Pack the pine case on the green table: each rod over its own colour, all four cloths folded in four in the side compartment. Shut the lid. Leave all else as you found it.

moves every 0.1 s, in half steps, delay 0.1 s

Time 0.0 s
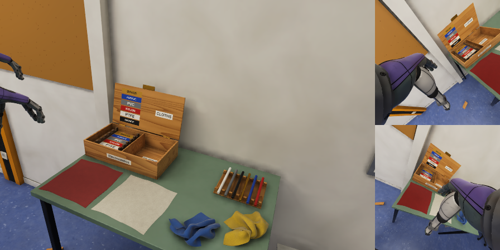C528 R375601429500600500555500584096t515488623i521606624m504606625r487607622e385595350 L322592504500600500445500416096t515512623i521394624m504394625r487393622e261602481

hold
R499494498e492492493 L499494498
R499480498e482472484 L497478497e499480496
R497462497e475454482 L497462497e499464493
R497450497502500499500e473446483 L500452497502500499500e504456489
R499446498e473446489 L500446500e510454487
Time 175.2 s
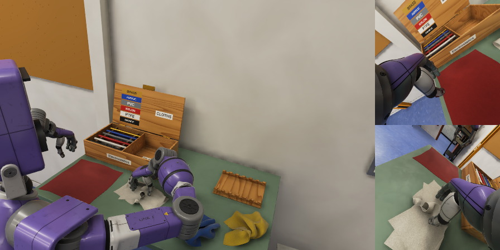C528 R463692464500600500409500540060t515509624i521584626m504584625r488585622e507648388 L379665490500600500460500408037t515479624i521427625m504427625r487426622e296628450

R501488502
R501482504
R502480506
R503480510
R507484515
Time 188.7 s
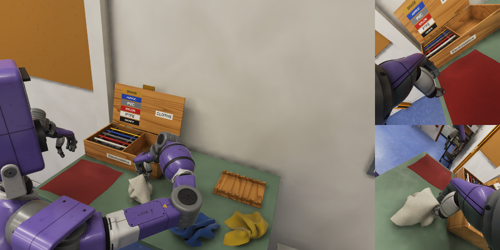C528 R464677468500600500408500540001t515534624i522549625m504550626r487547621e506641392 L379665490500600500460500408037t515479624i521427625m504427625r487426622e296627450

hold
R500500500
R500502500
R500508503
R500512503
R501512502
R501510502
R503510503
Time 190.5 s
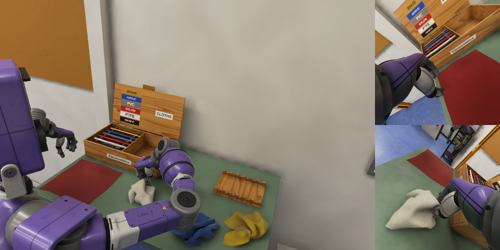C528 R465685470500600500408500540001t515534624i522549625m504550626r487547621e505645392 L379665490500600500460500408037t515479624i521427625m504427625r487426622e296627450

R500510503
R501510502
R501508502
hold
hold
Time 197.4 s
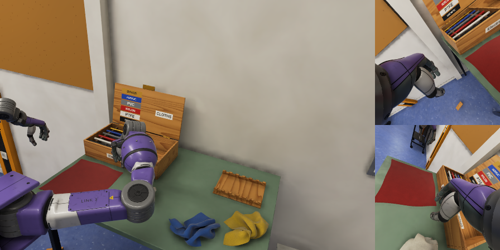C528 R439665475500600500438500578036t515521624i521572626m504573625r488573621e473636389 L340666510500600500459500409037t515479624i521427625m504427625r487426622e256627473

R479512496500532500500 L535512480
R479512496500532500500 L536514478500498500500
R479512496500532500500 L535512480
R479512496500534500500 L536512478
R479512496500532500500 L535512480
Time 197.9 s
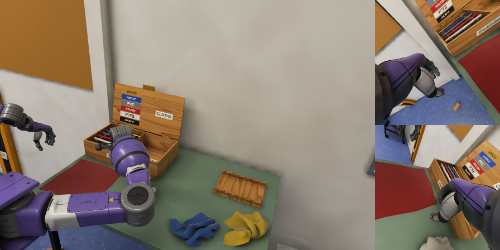C528 R433668474500600500463500593038t515520624i521573626m504573625r488574621e473636386 L349669505500600500460500408037t515479624i521427625m504427625r487426622e263626478

R479512496500532500500 L535512480e533490519
R479514496500532500500 L535512480e535486518
R479514496500534500500 L536512481e539494520
R479512496500532500500 L536512481e539498520
R479512496500532500500 L535512480
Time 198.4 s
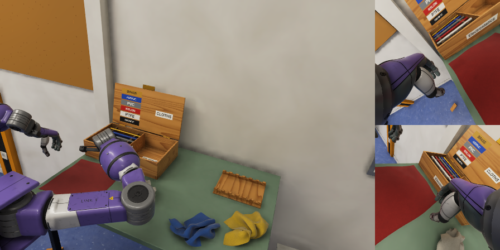C528 R428672473500600500494500600038t515520624i521573626m504573625r488574621e473636388 L358672499500600500460500408037t515479624i521427625m504427625r487426622e273624484

R479514496498532501500 L536512478500498500500
R479516496498532501500e492496532 L538514477
R479520496499532498500 L541520477
R479522496499532498500 L538526477
R485526497500526500500 L527526483502500499500
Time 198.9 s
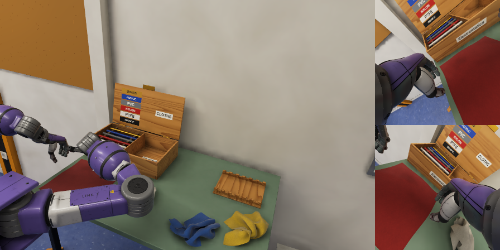C528 R422676472500600499524501597038t515520624i521573626m504573625r488574621e471636396 L369676493500600500461500408037t515479624i521427625m504427625r487426622e285624489

R487528497500518500500 L515526490
R493528498500510500500 L507526497e511508504
R494530499500506500500 L504530499e508506504
R497532500e498508504 L502532499e504514502
R500530500e498510501 L500530500
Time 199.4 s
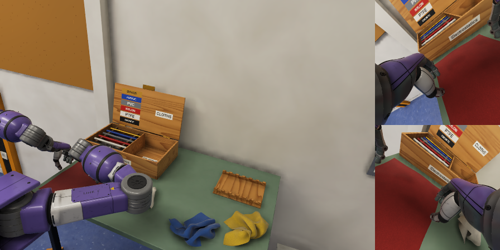C528 R419683472499600499539501592038t515520624i521573626m504573625r488574621e469640401 L373684491500600500461501408037t515479624i521427625m504427625r487426622e291627491

R500530500 L498528501
R502530499 L500530500
R502524499 L500524500
R500518500 L500518500
L500508500
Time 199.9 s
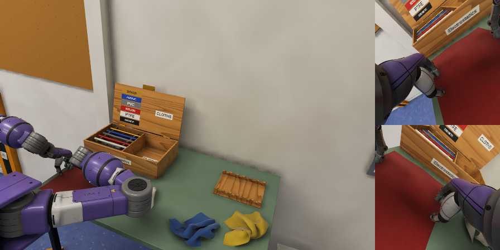C528 R419691471499600499539501592038t515520624i521573626m504573625r488574621e469643401 L373691491500600500461500408037t515479624i521427625m504427625r487426622e292631492

hold
R500500500
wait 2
R500504500 L500504500
R500506500 L500506500
R500508500 L500508500
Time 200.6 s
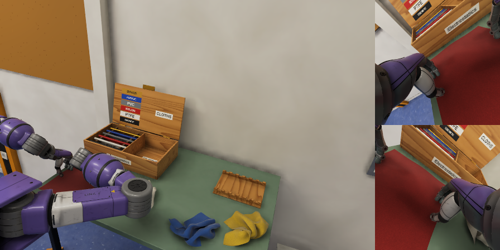C528 R419693472499600499539501592038t515520624i521573626m504573625r488574621e469644401 L373693491500600501461501408037t515479624i521427625m504427625r487426622e292632492

R500508500 L500508500
R500508500 L500508500
R500508500 L500508500
L499510498
hold
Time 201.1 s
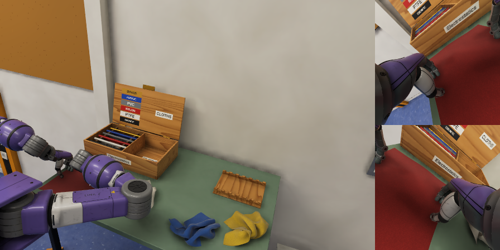C528 R419694472500600500539500592038t515520624i521573625m504573625r488574621e469645401 L373694491500600501461501408037t515480624i521427625m504427625r487426622e292633492

Lt501500501
Rm500501501
Lt501501501m500500501
Ri501501500
Rt500501500
L498510501498500501500
L498508501
L500508500498500501500
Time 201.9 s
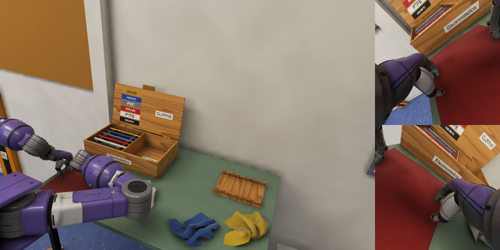C528 R419694472500600500539500592038t515520624i521573625m504573625r488574621e469645401 L373694491500600500461500408037t515479625i521427625m504427625r487426622e292633492

Ri500501500 Lt501501500
Lm500499501
hold
Lm500498501
Rm501502501
Rt500503500i500498500m500498501r500497500 Lt501497500i500501500m500502500r500503500
Rt500505500i500496500m500496500r500495500 Lt500495500i500504500m500505500r500505500
Lr500505500
Rt500504500i500496500m500495500r500495500 Lt500494500i500504500m500505500r500505500
R502508499t500504500i500496500m500496500r500495500 Li500504500m500504500r500505500
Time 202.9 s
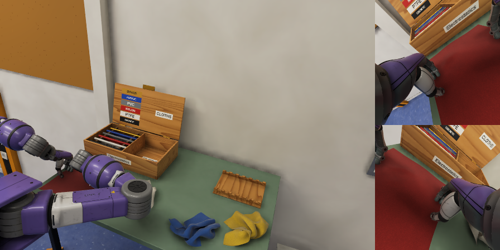C528 R419694472500600500539500592033t515523624i521570625m504570625r488569621e469645401 L373694491500600500461500408032t514478625i521430625m504431625r487431622e292633492

Rt500504500i500496500m500496500r500495500 L498506501t501494499m500504500r500505500
Rt500505500i500496500m500496500r500495500 Lt501494499i500504500m500504500r500505500
Rt500505500i500496500m500496500r500495500 Lt501494500i500504501m500504501r500505500
Rt500506500i500496500m500496500r500495500 L500508500m500504500r500505500
Rt500506499i500496500m500496500r500495500 Lt500497500i500505500m500504500r500505500
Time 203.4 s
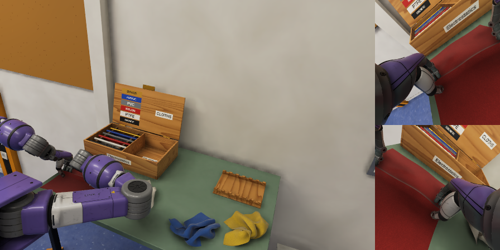C528 R419694471499600500539501592024t515526625i521565625m504564625r488562622e469645401 L373694491500600500461500408020t515471624i521435625m504437625r487438622e292633492

R500506500t500506499i500496500m500496500r500495500 Lt500495500i500507500m500505500r500505500
Rt500506499i500495500m500496500r500495500 Lt500495500m500505500r500505500
Rt500504500m500496500r500495500 Lt500495500i500506500m500505500r500505500
R502508499t500503500i500495500m500496500r500495500 Lt500495500i500507499m500505500r500505500
Rt500503500i500495500m500496500r500495500 L496508498t500495500i500507500m500505500r500506500
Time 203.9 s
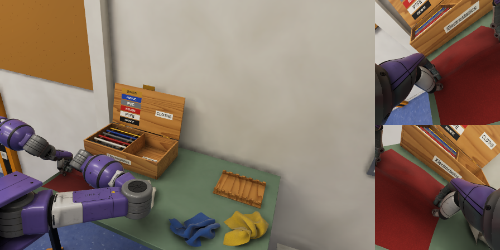C528 R419694472499600500539500592010t515533624i521558625m504558625r487554622e469645401 L373694491500600500461501408007t515465625i521442626m504444625r487446622e292633492

Rt500504500i500495500m500496500r500495500 Lt500495500i500506500m500505500r500506500
Rt500504500i500495500m500496500r500496500 Lt500494500i500507499m500505500
Rt500504500i500495500m500496500r500497500 Lt500492499i500504499m500506500
Rt500505500i500495499m500496500 Lt500492498i500507498m500502499
Rt500506500i500495499m500495501 Lt500486496i499509497m500504498
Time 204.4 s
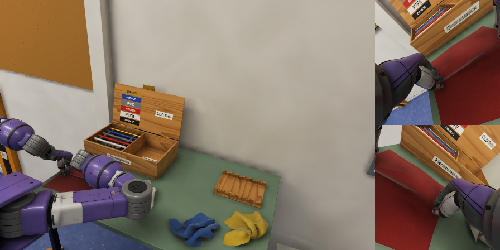C528 R419694472499600500539500592002t515536625i521552626m504552625r487548622e469645401 L373694491500600500461500408001t515464626i521448626m504449626r487453622e292633492

Rt500502499i500497499m500495500 Lt501482494i499512496m501504497
R499508498t500506498i499495498m500499499 L499508498
R500508497t501512496i499492497m500497498
Rt501517495i499491497m500497498
hold
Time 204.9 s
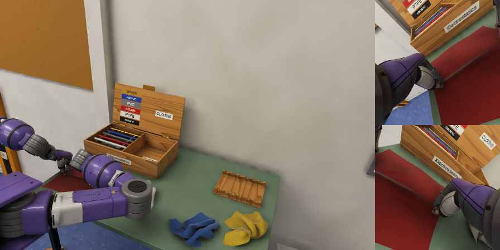C528 R419694472500600500539501592000t515535625i522551626m504550625r487547622e469645401 L373694491500600500461500408000t516463626i522448626m504449626r487453622e292633492

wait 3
R500508500
hold
hold
R502504499 L499504498
R502498499 L499498498
R500490500 L500490500
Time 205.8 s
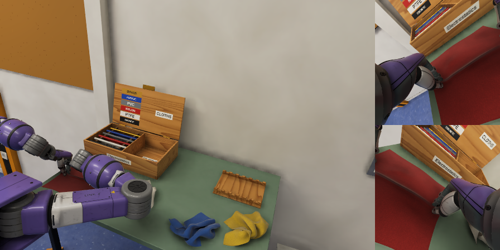C528 R419694471499600499539501592000t515536625i522550626m503551626r487547622e469645401 L373694491500600500461500408000t516463626i522448626m504449626r487453622e292633492

R500484500i498492497 L500484500
R500480500 L500480500
R500480500 L500478500
R500478500502500499500 L500478500
R499478498 L500480500
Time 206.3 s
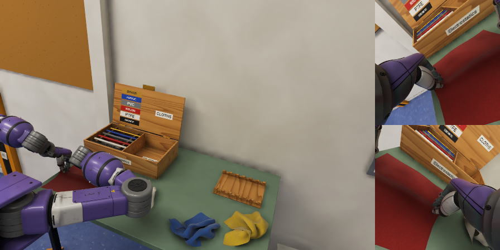C528 R419690471499600499539501592000t515536625i521550625m503551626r487547622e469643401 L373689491500600500461500408000t516463626i522448626m504449626r487453622e292631492

R499478498 L499478498
R499476498 L499474498
R497470497e502494499 L497470500e495478497
R496464495e498476504 L496466498e493474498
R495464497 L495466497
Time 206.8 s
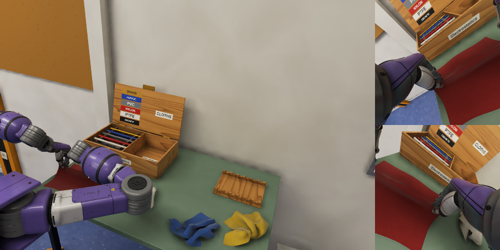C528 R419683471500600500539500592000t515536625i521550625m503551626r487547622e469641401 L373683491500600500461500408000t516463626i522448626m504449626r487453622e291627491

R495464497 L495464497498502501500
R495464497499502498500 L495462497
R493466495 L495466497
R489466496 L490466498
R486468498 L486468498500502500500
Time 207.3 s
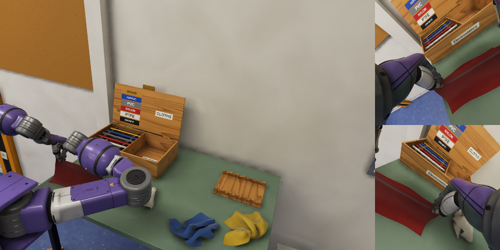C528 R417673470501600500540500592000t515536625i521549625m503551626r487547622e469634403 L371673490499600499460499408000t516463626i522448626m504449626r487453622e289622490

R480474501 L480472501
R473478501 L474478503
R468482502 L467484504
R467486504 L465486505e459494484
R467488504e481480531 L467486506
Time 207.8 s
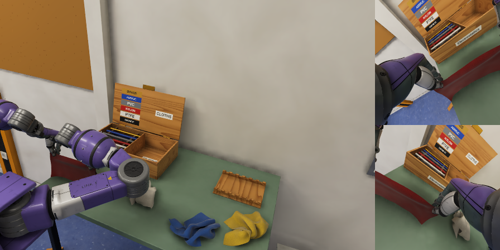C528 R411666470501600500540500592000t515536625i521549625m503551626r487547622e466631409 L365666490499600499460499409000t516463626i522448626m504449626r487453622e282620487

R467488504 L470488504
R474490503 L474490503
R481494502 L480494503
R490496500
L497500500
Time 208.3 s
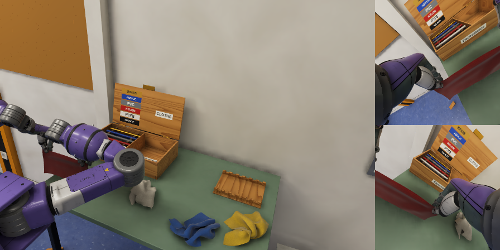C528 R404663471501600500540500592000t515536625i521549625m503551626r487547622e462627416 L358663491500600499460499409000t516463626i522448626m504449626r487453622e273620483

L500500500
hold
hold
hold
hold
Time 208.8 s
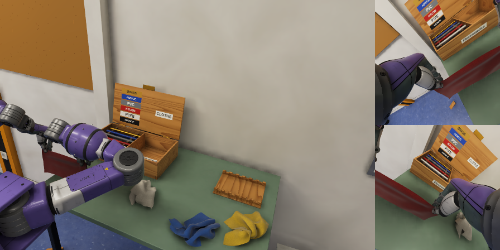C528 R403663471501600500540500592000t515536625i521549625m503551626r487547622e461627417 L357663491499600499460499409000t516463626i522448626m504449626r487453622e273620483

hold
hold
hold
hold
hold
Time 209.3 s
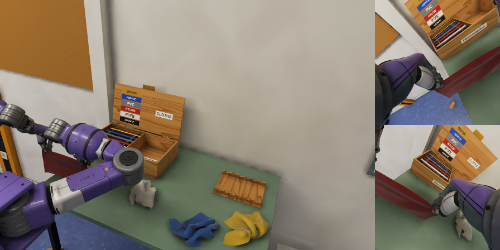C528 R403663471501600500540500592000t515536625i521549625m503551626r487547622e461627417 L357663491499600499460499409000t516463626i522448626m504449626r487453622e273620483

hold
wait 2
R501506502501502502500 L500506500
R501514504 L500512503
R502520506 L501520504502500499500
R503522507 L503524507
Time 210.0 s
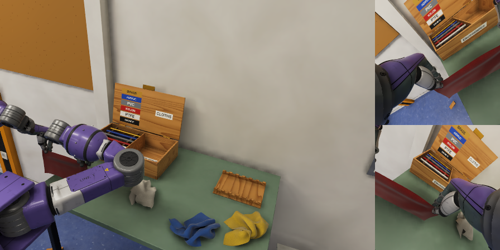C528 R403664471500600500541500591000t515536625i521549625m503551626r487547622e461628417 L357664491499600499460499409000t516463626i522448626m504449626r487453622e273620483

R507522515 L506522513
R511520520 L508518519
R510518522 L510516522
R510516522 L510516525
R510514522 L509514524
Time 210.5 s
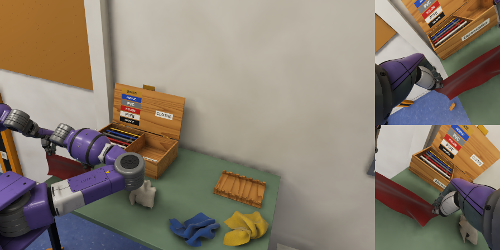C528 R405670475500600500540500591000t515536625i521549625m503551626r487547622e462632417 L359670495500600500460500409000t516463626i522448626m504449626r487453622e274623484

R510514522 L510516522
R509516521 L509516521
R509518521 L509518521
R509520521 L508520519
R508518519 L508520519
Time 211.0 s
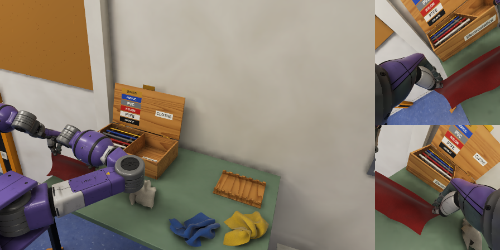C528 R408674481500600500541500591000t515536625i521549625m503551626r487547622e461634417 L362674501500600500460500409000t516463626i522448626m504449626r487453622e276626486

R509520518 L508520519
R509520518 L508520519
R508520519e498504504 L508520519
R507520518 L508520519e508502504
R508520519 L508520519
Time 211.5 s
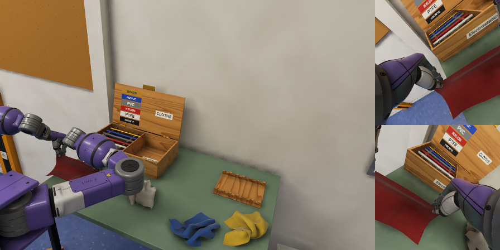C528 R410680486500600500540500591000t515536625i521549625m503551626r487547622e461637418 L364679507500600500460500409000t516463626i522448626m504449626r487453622e278629487

R509520518 L508518519
R509520518 L508520519
R508520519 L508520519
R509520521 L508518519
R511520520 L508520519
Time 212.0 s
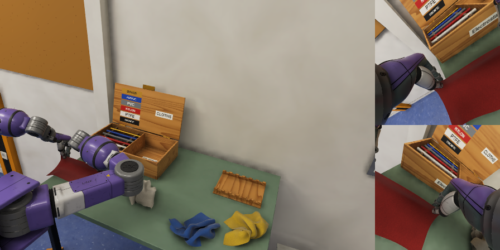C528 R412685491500600500540500591000t515536625i521549625m503551626r487547622e460640419 L366685512500600500460500409000t516463626i522448626m504449626r487453622e280631488

R509518518 L508520519
R509518518 L509518518
R507516515 L507514515
R504512512 L504512512
hold
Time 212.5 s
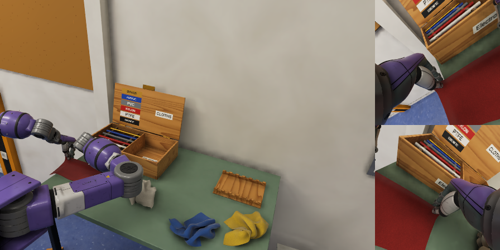C528 R415690496500600500540500591000t515536625i521549625m503551626r487547622e459642420 L368690517500600500460500409000t516463626i522448626m504449626r487453622e283633489

hold
L500500500
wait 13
Rt501514496i499494498m501497498r500502500 Lt500486495i498509497m500503498r500498500
Rt501505498i500505501m501504499r500507500 Lt500496497i499499499m499496499r500493500
Rt500495499i500513501m501511500r499517500 Lt499506499i499489501m500489500r499483500
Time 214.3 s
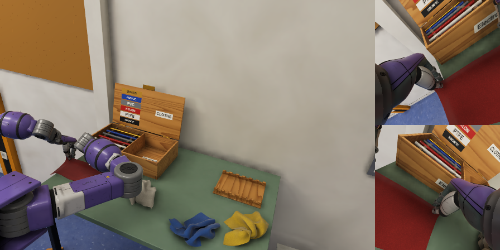C528 R415691497500600500541500591000t515536625i521549625m503551626r487547622e459643421 L369690517500600500460500409000t516463626i522448626m504449626r487453622e283634489

Rt500491499i500512499m500511499r500514500 Lt500509499i499486500m500489500r500486500
Rt500489500i500515499m500512500r501508499 Lt500510499i500483499m500488500r501492499
Rt500494500i500509499m500507500r501506500 Lt500506500i500494498m500493500r501494500
Ri500505500m500503500 Li500495499
Li500499500m500499500
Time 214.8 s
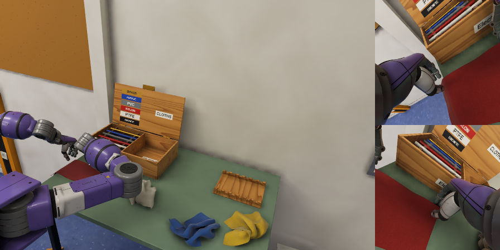C528 R415691497500600500540500591024t515527624i521566625m504566625r488563621e459643421 L369690517500600500460500409023t515472624i521435625m504434625r488437621e283634489

hold
hold
hold
hold
hold
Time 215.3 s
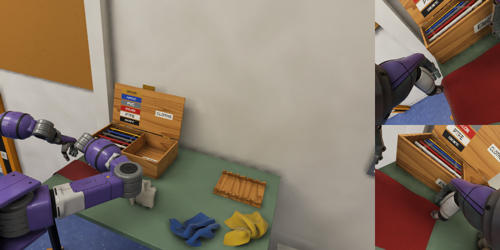C528 R415691497500600500540500591024t515527624i521567625m504566625r488566622e459643421 L369690517500600500460500409024t515473624i521434625m504434625r488433622e283634489

hold
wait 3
R501496502t500497500i500503500m500503500r500503500 L500494500t500502500i500498500m500498500r500498500
R501488502r500504500 L501488502t500503500i500497500m500497500r500497500
R501480502 L500480503
R501476502 L500476503
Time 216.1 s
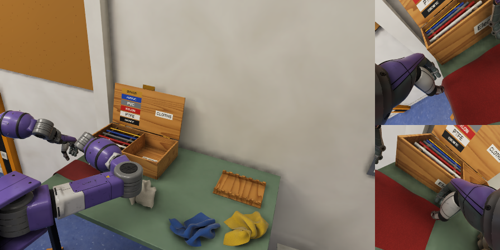C528 R415690497500600500540500591028t515525624i521569625m504568625r488569622e459642421 L369689518500600500460500409027t515474624i521432625m504432625r488432622e283633489

R501474502 L498474504502502499500
R500474500 L495476504502506499500t500502500i500498500m500498500r500497500e488484494
R502474496500498500500 L490478503503514495500t500508500i500492500m500492500r500492500
R504474492500496500500 L486482501507522492500t500510500i500490500m500490500r500490500
R504480489498494501500 L479488499508526491500
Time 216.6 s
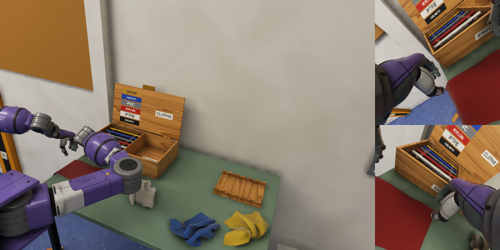C528 R415683497500600500540500592030t515524624i521569625m504569625r488570622e459638420 L368683519502600501455502411035t515478625i521428625m504428625r488427622e280630488

R502482490500494500500 L479490499507528489500t500504500
R504484489500494500500 L478494502507532489500
R506484488500494500500 L478496502507532489500
R506486488500494500500 L477496500507532489500
R503486487500494500500 L479494499507530489500
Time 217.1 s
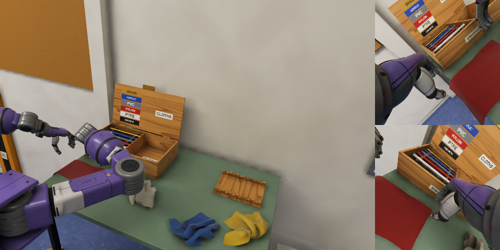C528 R417678494500600500535500594030t515524624i521569625m504569625r488570622e462637417 L363680519512599507433513427050t515486625i521421625m504420625r488420622e266633481

R503486487500494500500 L477494500507530489500
R504486489500494500500 L477496500510532490500
R504486489500494500500 L478496502508530491500
R506486488500494500500 L478496502507530489500
R504486486498494501500 L478496502508532488500
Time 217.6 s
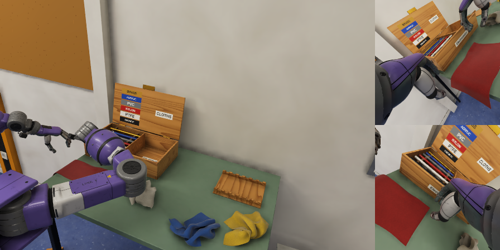C528 R418674491500600500530500596030t515524624i521569625m504569625r488570622e464635414 L357679519523597509417525450050t515486625i521421625m504420625r488420622e257634474

R504486486498494501500 L478498502507530487500
R507486487500492500500 L480502501506528485500
R507488487500490500500 L480506501505530483500
R506490488500492500500 L482510499505528481500
R505492491500494500500 L483512498504526479500
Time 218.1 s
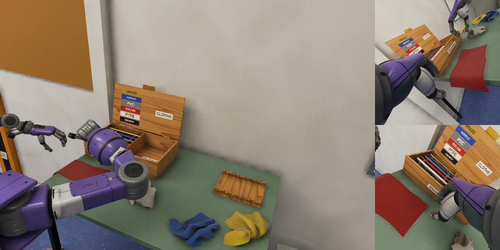C528 R419670487500600500523500597030t515524624i521569625m504569625r488570622e466634409 L352679519538592506411538476050t515486625i521421625m504420625r488420622e252638470

R505492491500494500500 L485516497501524476500
R505492491500492500500 L487518497500522474500
R504492492500492500500 L489522499499520473500
R505494491500492500500 L489524499499520473500e511542507
R507494492500490500500e506492485 L490524498499520473500e515562503
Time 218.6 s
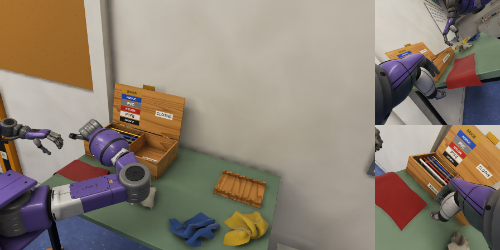C528 R420668485500600500516500599030t515524624i521569625m504569625r488570622e468633405 L349683518558581497419558495050t515486625i521421625m504420625r488420622e252645469

R505494491498490501500 L490524498499520473500e522574502
R507492492500492500500 L487526497496518473500e528574500
R505496491500492500500 L489526499496518473500e535572502
R505494491500490500500 L489526499497520474500e541566503
R507494489500490500500 L490528498497520474500e549560510
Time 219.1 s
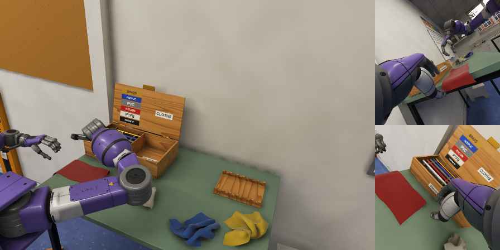C528 R422666482500600500508500600030t515524624i521569625m504569625r488570622e469632401 L346688517576563484437577507050t515486625i521421625m504420625r488420622e258663469

R508494491500492500500 L493526498499520473500e554552513
R507494492500492500500 L493524498497520474500e561546515
R505496493498492501500 L494520499498516478500e557536513
R503496495498494501500 L497514500499512486500e544524511
L500508497e525512508
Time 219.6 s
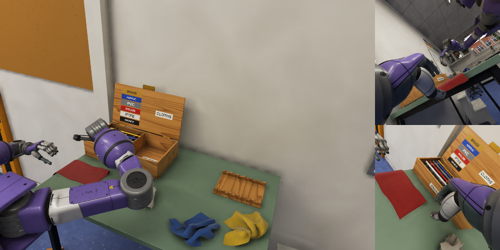C528 R424665480500600500499500600030t515524624i521569625m504569625r488570622e471632398 L344694516585543469459590514050t515486625i521421625m504420625r488420622e272677472

L502502499
L500500500500500500500
hold
L503500500t500502500i500498500m500498500r500498500
L506500498t500505500i500495500m500495500r500495500
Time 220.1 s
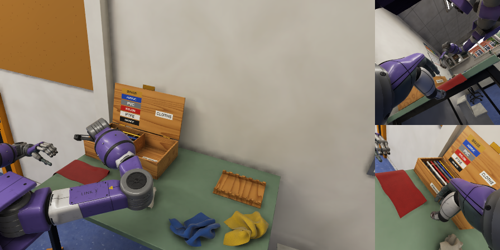C528 R424665480499600500498500600030t515524624i521569625m504569625r488570622e471632397 L343695516585540467463592515050t515486625i521421625m504420625r488420622e275678473

L509502495500502500500
L509504495
L509504495
L509504495
L509504495e506510495
